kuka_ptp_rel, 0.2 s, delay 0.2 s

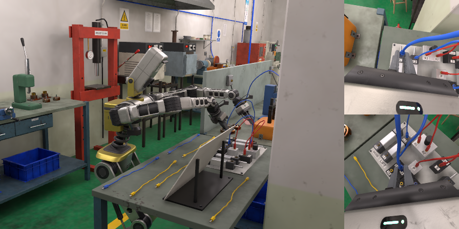R joints 107 1 -102 70 95 -48 21, 554 151 166, 42 48 -77, 78 -63 3, 13. L joints 104 44 -102 59 96 -53 0, 690 336 175, 64 -12 -76, -25 -97 -7, 13. Torso joints 356. Base. Camera 840 -1784 672, -30 93 -22, 95 31 4

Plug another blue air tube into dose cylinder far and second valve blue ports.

R: PTP_REL {A1 -2.00, A2 -0.55, A3 -1.65, A4 -0.45, A5 -2.91, A6 2.79, A7 2.28}
R: GRIP(0.0)
L: PTP_REL {A1 -2.85, A2 -0.39, A3 0.07, A4 -0.79, A5 -0.38, A6 3.46, A7 0.98}
L: GRIP(0.0)
